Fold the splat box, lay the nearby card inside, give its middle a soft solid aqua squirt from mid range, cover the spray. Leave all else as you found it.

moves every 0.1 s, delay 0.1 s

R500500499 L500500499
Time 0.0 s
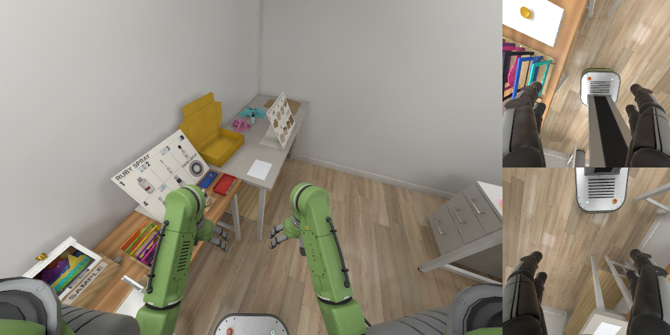C544 R536652311500600500400500501126t518426647i518574647m482574647r482426647e549617240 L459652309500600500600500499126t518574647i518426647m482426647r482574647e450617238

hold
B502497502
B503493503
L501499500 B505490505
B506487507
B508483509
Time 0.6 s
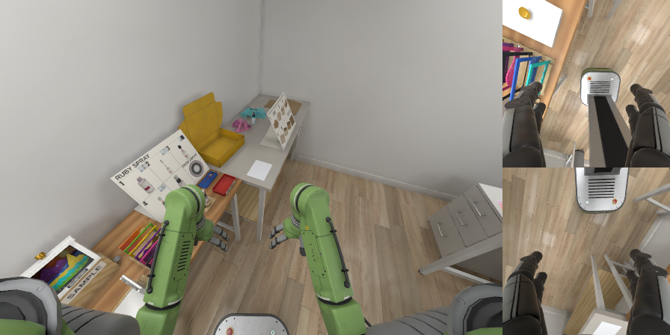C544 R537652311500600500400500501126t518426647i518574647m482574647r482426647e550618240 L459652309500600500600500499126t518574647i518426647m482426647r482574647e451617238

B510480510
B512477511
B513474513
B514471515
B516469517
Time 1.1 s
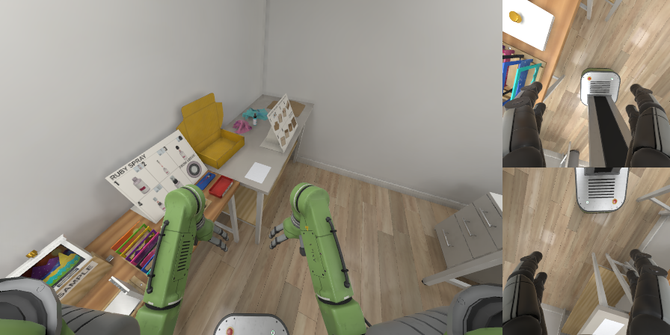C544 R537652311500600500400500501126t518426647i518574647m482574647r482426647e548618239 L459652309500600500600500499126t518574647i518426647m482426647r482574647e449617238

B518466518
B519462520
B521459521
B522457522
B524454524
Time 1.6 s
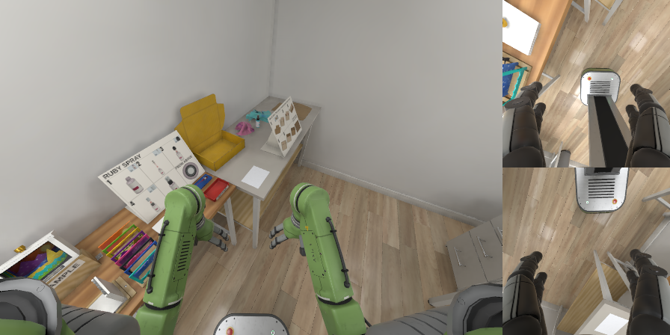C544 R537652311500600500400500501126t518426647i518574647m482574647r482426647e548618239 L459652309500600500600500499126t518574647i518426647m482426647r482574647e448617238

B524452525
B526450526
B527448527
B529445529
B529443530
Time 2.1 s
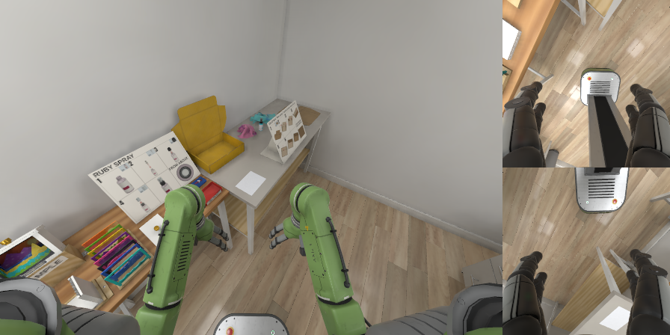C544 R537652311500600500400500501126t518426647i518574647m482574647r482426647e547618239 L459652309500600500600500499126t518574647i518426647m482426647r482574647e448617238

B530441530
B531439531
B533438533
B534437534
B534435534
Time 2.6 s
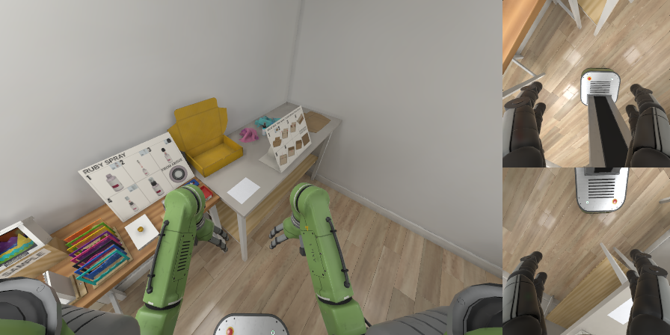C544 R536652311500600500400500501126t518426647i518574647m482574647r482426647e546618238 L459652309500600500600500499126t518574647i518426647m482426647r482574647e447617237

R500500501 B534434534
B536433535
B536432536
B536431536
B537430536
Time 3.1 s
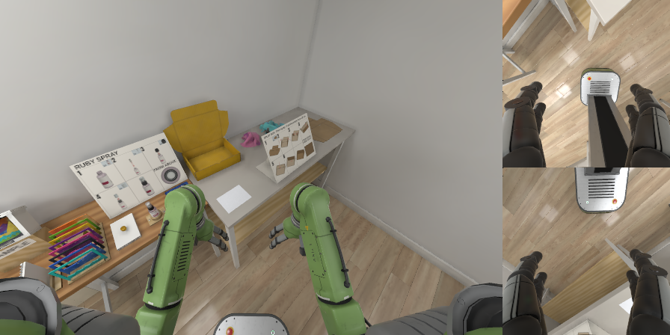C544 R536652311500600500400500501126t518426647i518574647m482574647r482426647e546618238 L459652309500600500600500499126t518574647i518426647m482426647r482574647e446617237

B537430536
B537430537
B537430537
B537429537
B537429537
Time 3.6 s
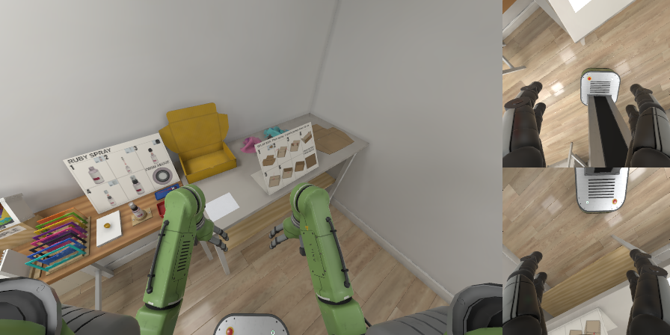C544 R536652311500600500400500501126t518426647i518574647m482574647r482426647e545618238 L459652309500600500600500499126t518574647i518426647m482426647r482574647e446617237

B537430537
B537431536
B537431536
B536431536
B536432536
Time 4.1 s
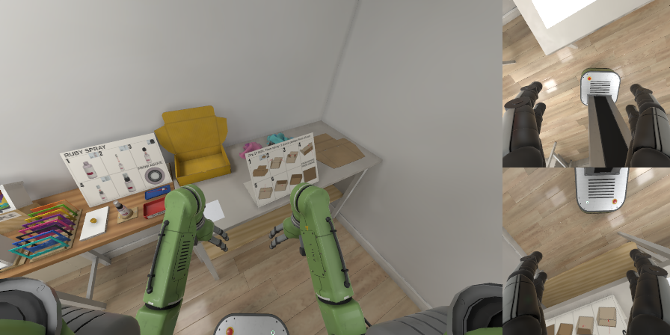C544 R536652311500600500400500501126t518426647i518574647m482574647r482426647e546618238 L459652309500600500600500499126t518574647i518426647m482426647r482574647e446617237

B535433535
B535434534
B534436534
B533438533
B532438532
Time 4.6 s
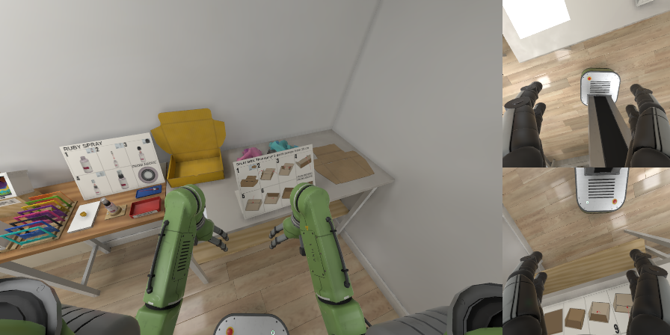C544 R536652311500600500400500501126t518426647i518574647m482574647r482426647e546618238 L459652309500600500600500499126t518574647i518426647m482426647r482574647e446617237

B531440531
B530442530
B529444529
B528446528
B527449527
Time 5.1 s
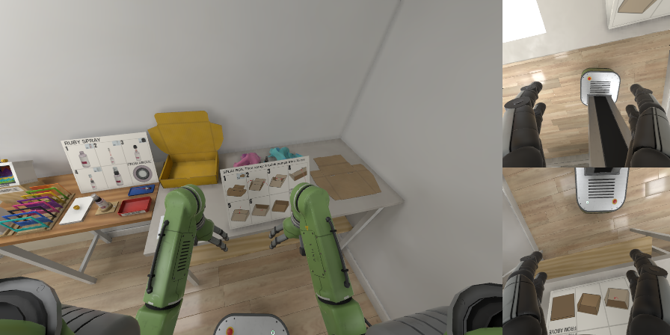C544 R536652311500600500400500501126t518426647i518574647m482574647r482426647e546617238 L459652309500600500600500499126t518574647i518426647m482426647r482574647e447617237

B525451526
B524453525
B523455523
B522458522
B520461520
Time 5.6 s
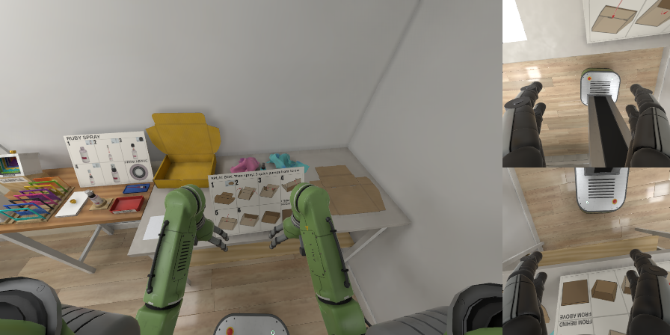C544 R536652311500600500400500501126t518426647i518574647m482574647r482426647e547617239 L459652309500600500600500499126t518574647i518426647m482426647r482574647e448617237

B518464519
B516466517
B515469516
B514472514
B513476513
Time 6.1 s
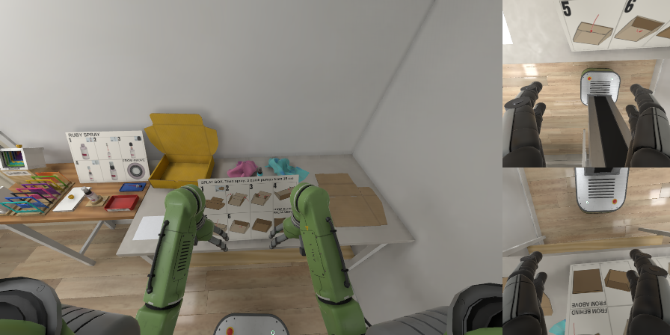C544 R536652311500600500400500501126t518426647i518574647m482574647r482426647e548617239 L459652309500600500600500499126t518574647i518426647m482426647r482574647e448617237

B511479511
B509482510
B507485508
B506488506
B504491504
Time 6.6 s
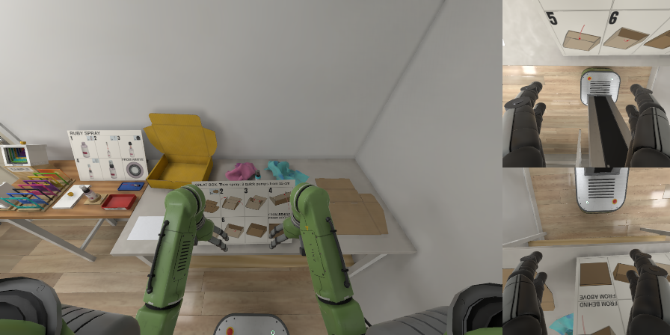C544 R536653310500600500400500501126t518426647i518574647m482574647r482426647e548617239 L459652309500600500600500499126t518574647i518426647m482426647r482574647e449617237

B503494503
hold
hold
hold
hold
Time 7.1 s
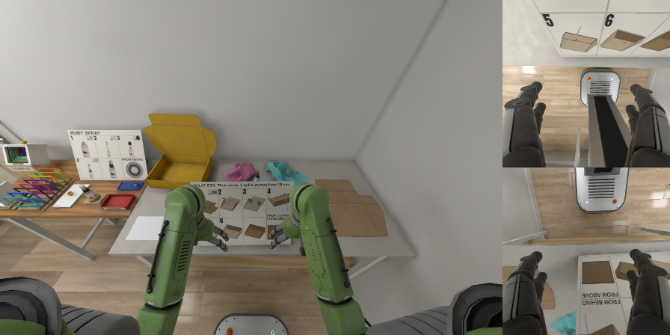C544 R536653311500600500400500501126t518426647i518574647m482574647r482426647e549617240 L459652309500600500600500499126t518574647i518426647m482426647r482574647e450617238

hold
hold
hold
B500498500
B502491500
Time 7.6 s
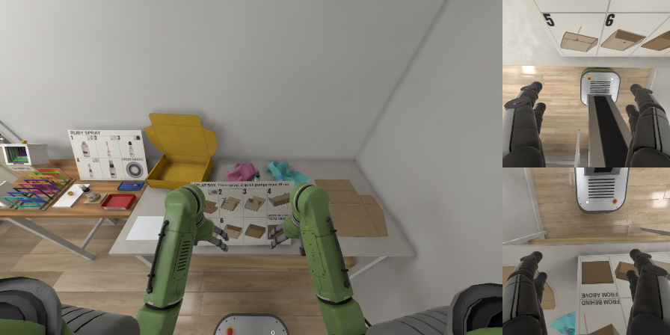C544 R536652311500600500400500501126t518426647i518574647m482574647r482426647e549618240 L459652309500600500600500499126t518574647i518426647m482426647r482574647e450617238

B504482500
B505473500
B506464501
B508456501
B510449501
